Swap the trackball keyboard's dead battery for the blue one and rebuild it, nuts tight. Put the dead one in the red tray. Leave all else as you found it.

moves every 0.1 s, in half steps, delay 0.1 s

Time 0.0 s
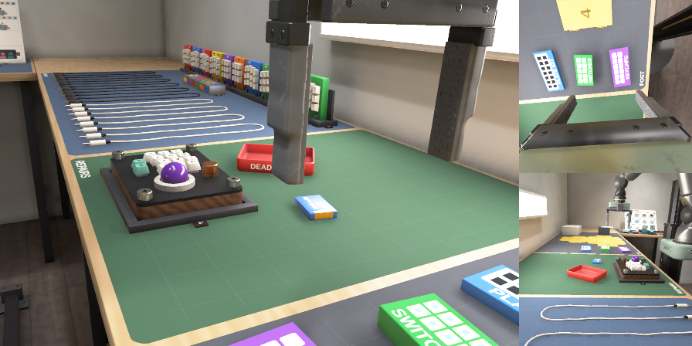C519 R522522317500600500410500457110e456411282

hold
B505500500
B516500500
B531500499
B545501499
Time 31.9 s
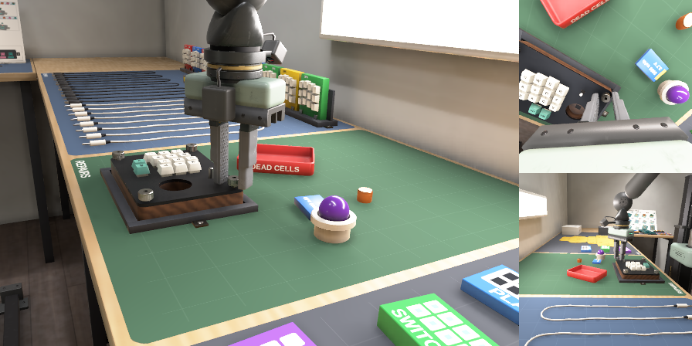C519 R497550382500600500588500452024e439427356

hold
R500500500500448500476
R500500500500400500500
R500500500500386500500
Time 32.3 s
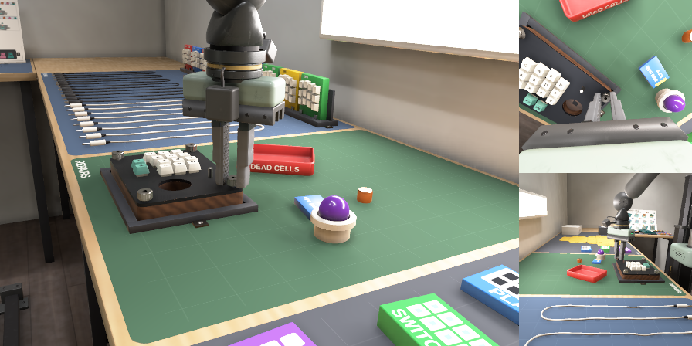C519 R497550382500600500599500488015e441426354

R501500502500384500500e529492466
R498500501500384500500
R498500501500384500500
R498500501501382502500
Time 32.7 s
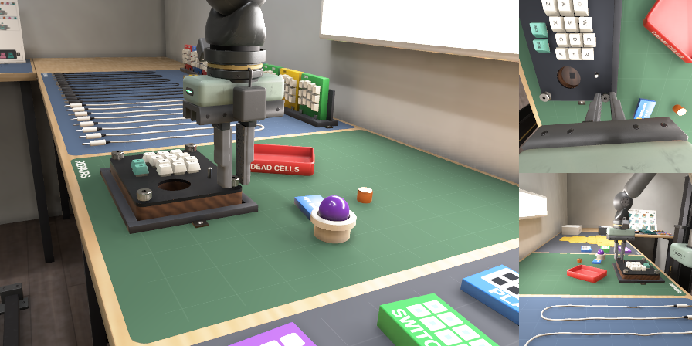C519 R497550382501600500571500570015e447425347

R498500501501382502500
R498500501500384500500
R497500499500386500500e528500468
R497500499498386501500
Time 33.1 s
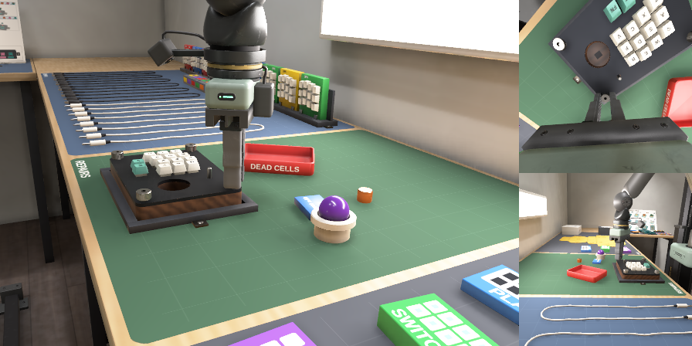C519 R497550382501600500489500599015e452424341

R497500499498384501500
R499500498498384501500
R498498497498384501500
R498498497498384501500e530506467
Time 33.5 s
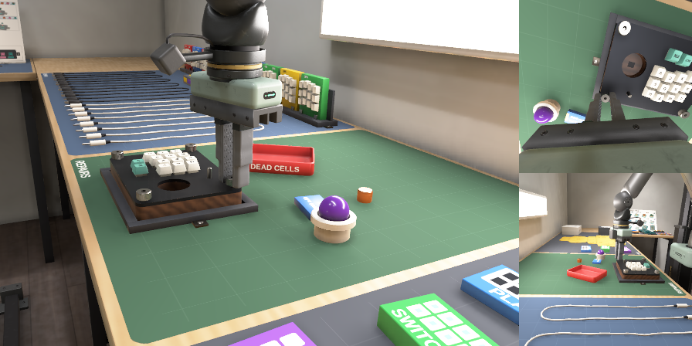C519 R497550383500600501415500553015e458425335

R500500496498384501500
R501500497498384501500
R501498497497384499500
R501498497499384498500
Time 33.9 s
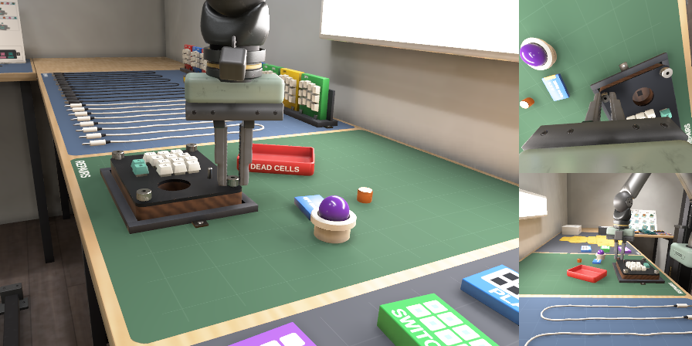C519 R496550383500600500406500466015e464427328

R502498499500384500500e532514466
R502498499500384500500
R502498499500384500500
R502498499499386498500
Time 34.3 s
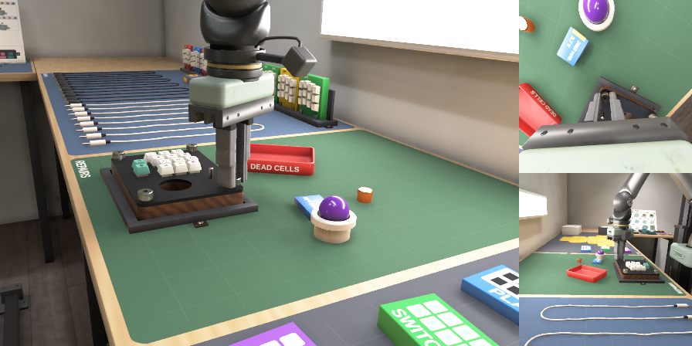C519 R496550382500600500468500405015e471430321

R502498499500384500500e533522465
R503498501500384500500
R503498501500392500500
R501498502502434499500
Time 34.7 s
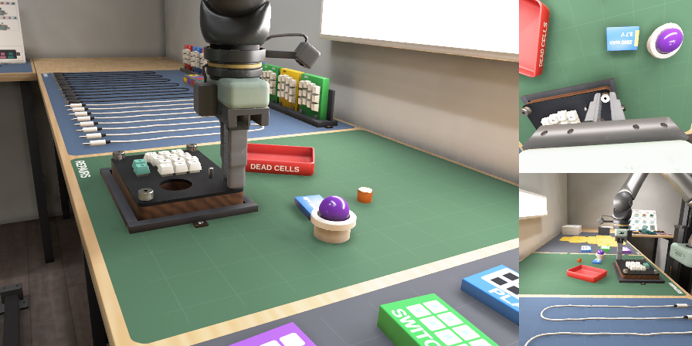C519 R496550382500600499552500414015e478435314

R501498502502478499500
hold
hold
R501500502500552500510e488490511
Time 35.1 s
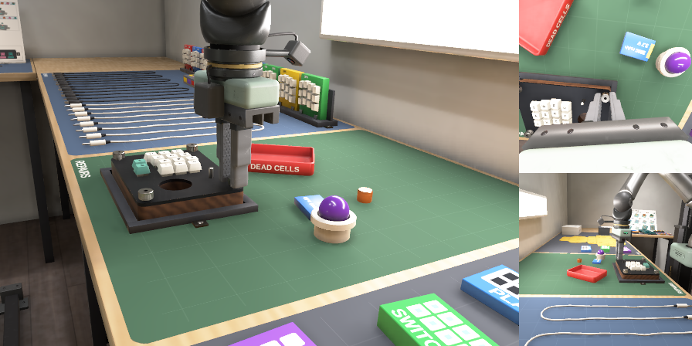C519 R496550382500600500560500420015e478436313

R501500502500602500509
R501500502502618499500
R498500501500616500500
R498500501500616500500e471482530
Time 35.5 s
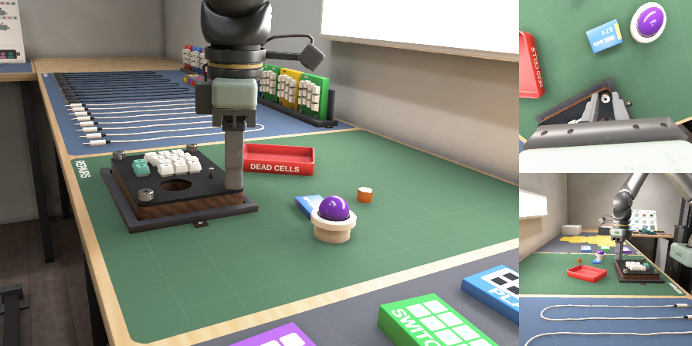C519 R497550382500600500481500402024e472431320

R500500500500616500500
R499498498500616500500
R500500500500616500500
R500500500500616500500
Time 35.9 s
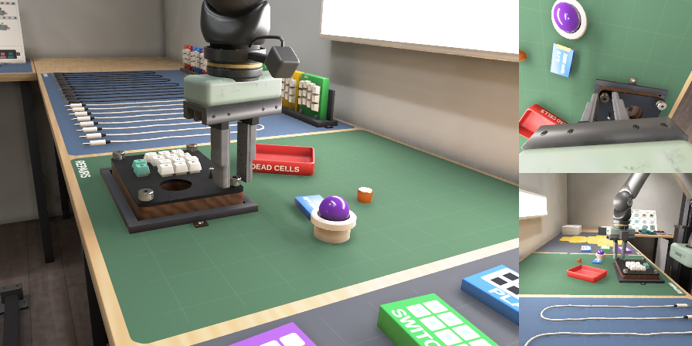C519 R497550382500600500411500454024e465427327

R500500500500616500500
R500500500500616500500e478492526
R500500500500614500500
R500500500500616500500
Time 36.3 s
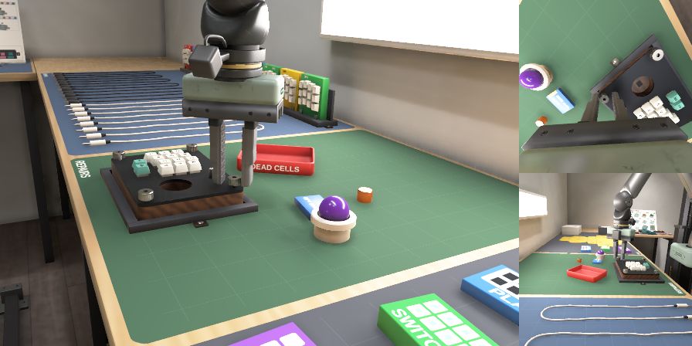C519 R497550382500600500409500540024e459425333

R498500501500616500500
R500500500500616500500
R499500498500614500500
R499500498500614500500e480500522
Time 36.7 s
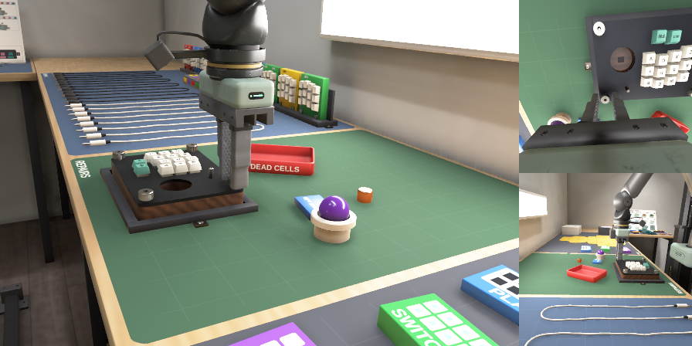C519 R497550382500600500475500597024e453424340

R500500500500616500500
R500500500500616500500
R500500500500616500500
R500502500500616500500
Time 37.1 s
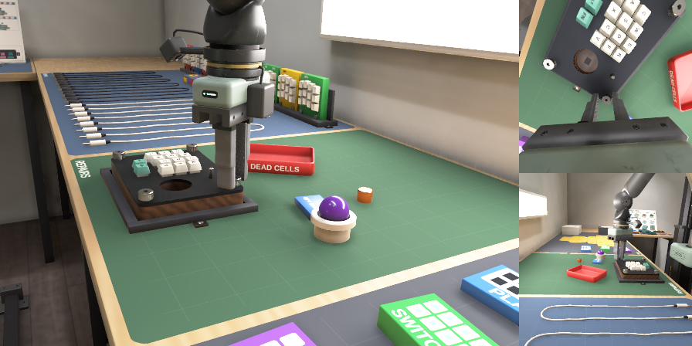C519 R497550382500600500560500580024e448424346

R500502500500616500500
R500500500500616500500e477504524
R500500500499616498500
R500500500499616498500
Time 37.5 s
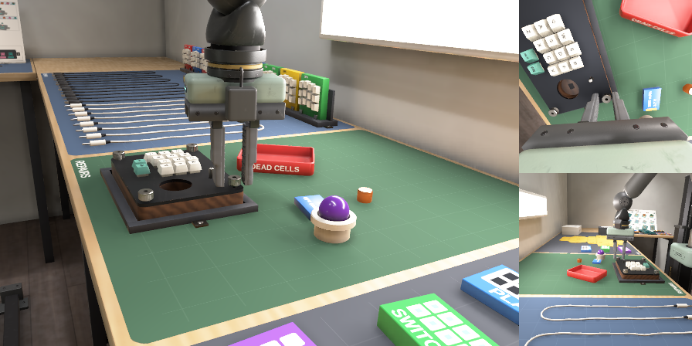C519 R497550382500600500600500502024e442426353

R498500501500608500500
R499500498500566500500
hold
R502500499500502500500
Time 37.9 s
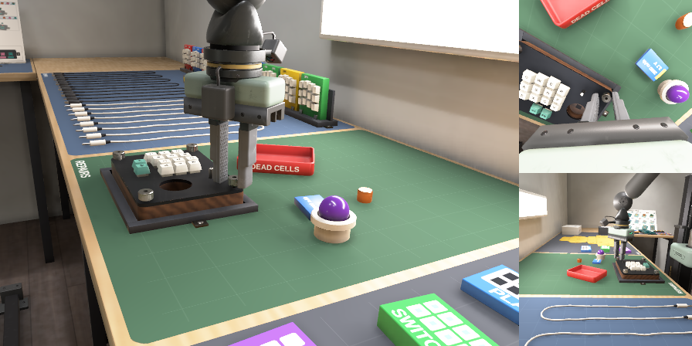C519 R496550382500600500588500452024e438427357

hold
R500500500500490500476
R498500501500450500500e514492481
R500500500500406500500
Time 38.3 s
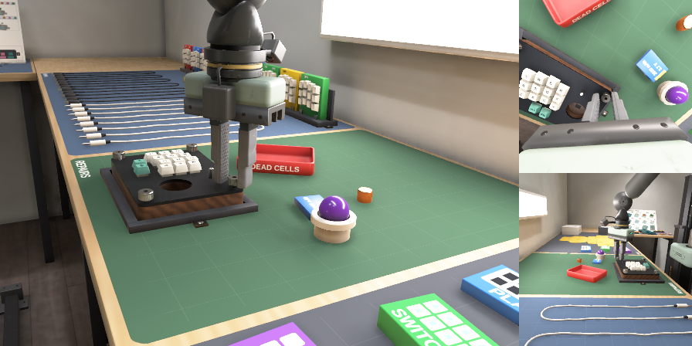C519 R497550382500600500595500468015e440427355

R498500501500386500500
R498500501500384500500
R498500501501384502500
R498500501501384502500
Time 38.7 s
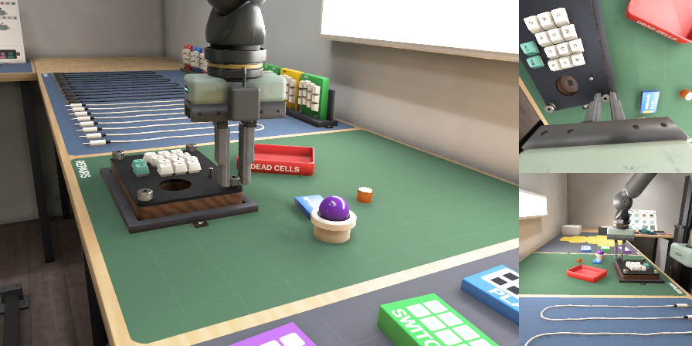C519 R497550382500600500585500553015e445425349

R497500502500384500500e530496467
R496500500500384500500
R497500499499384503500
R497500499498382501500
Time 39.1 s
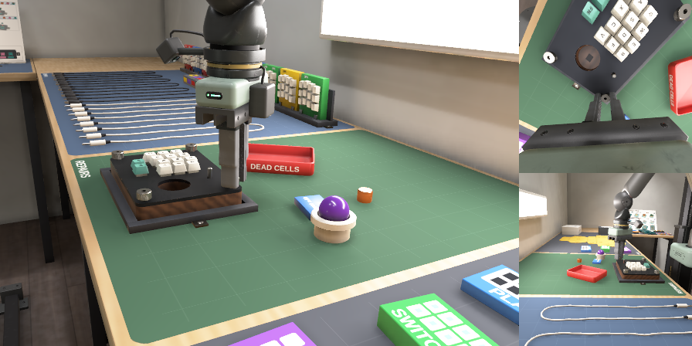C519 R497550382500600500512500599015e451424342

R497500499500384500500
R497500499498384501500
R499500498498384501500e528504468
R499500498498384501500
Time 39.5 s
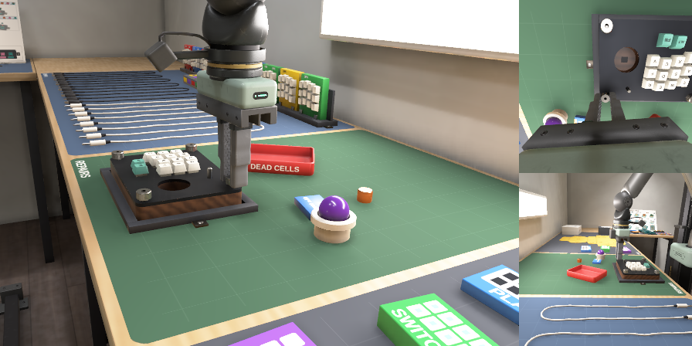C519 R497550383500600501429500571015e457425336

R499500498498384501500
R499500498498384501500
R501498497500384500500
R501498497500384500500e532510466
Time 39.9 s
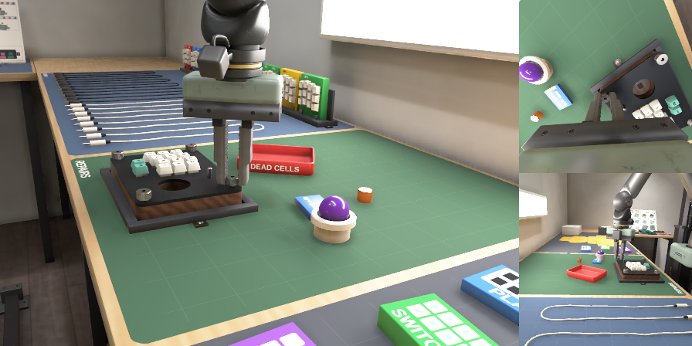C519 R496550383500600500401500488015e462426330

R501498497499384498500
R502498499499384498500
R502498499500386500500
R503498501500384500500e532518466
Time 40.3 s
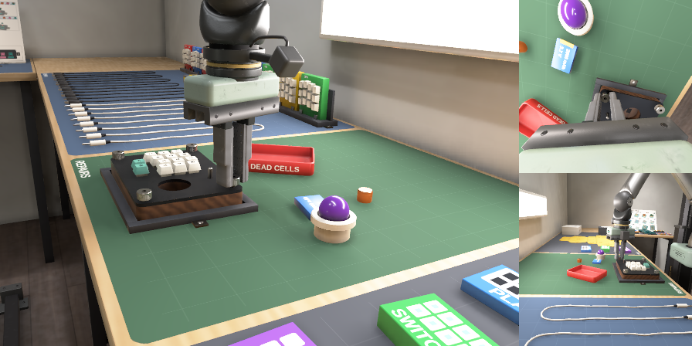C519 R496550382500600500447500415015e469429323

R502498499499384498500
R502498499500384500500
R500498500500384500500e533524465
R501498502500392500500
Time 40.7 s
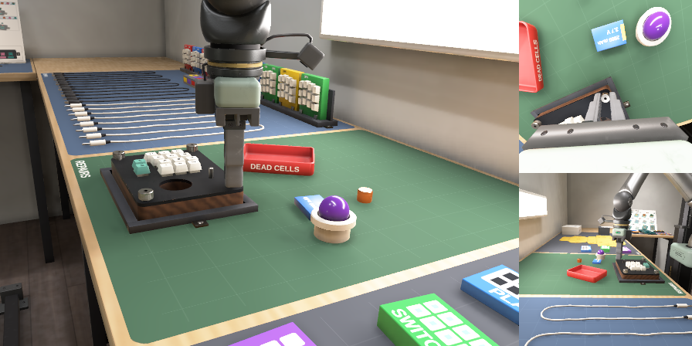C519 R497550382500600500534500406015e476434315

R501500502502434499500
R501500502502478499500
hold
hold
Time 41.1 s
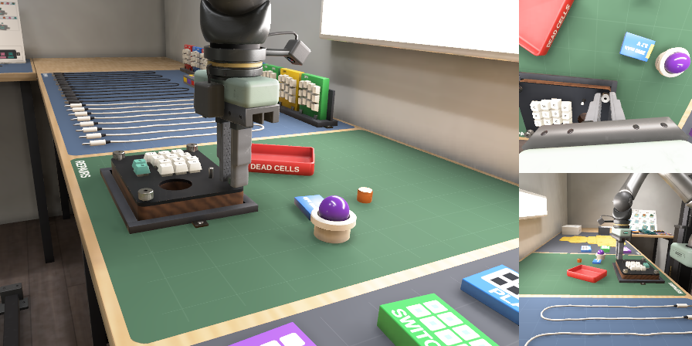C519 R497550382500600500560500420015e478436313

R500500500500500500500
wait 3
R500500500500552500510
R501498502500602500509
R501498502500616500500
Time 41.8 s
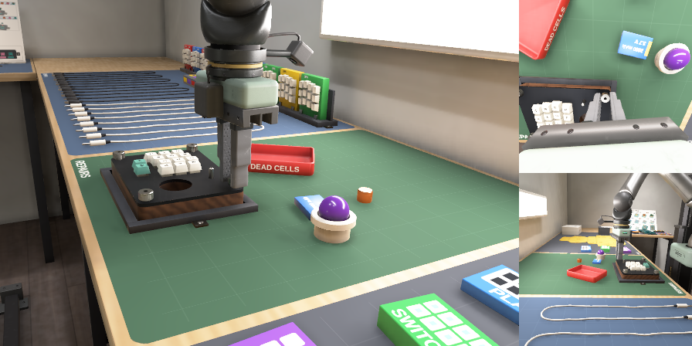C519 R497550382500600500537500407025e475433316

R500500500500616500500e469478531
R499500498500616500500
R499500498500616500500
R500500500500616500500
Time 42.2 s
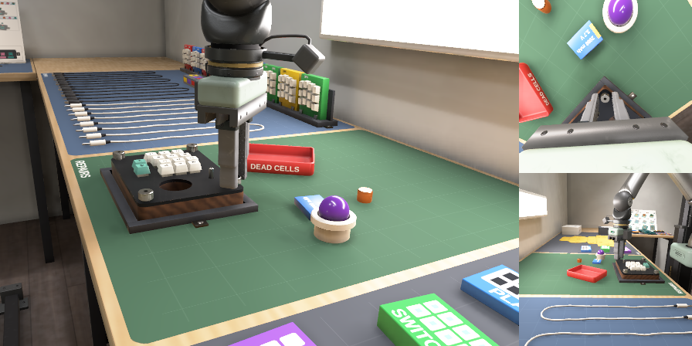C519 R497550382500600500450500414024e468428323

R498500501500616500500e475488530
R500500500500616500500
R500500500500616500500
R500500500500616500500
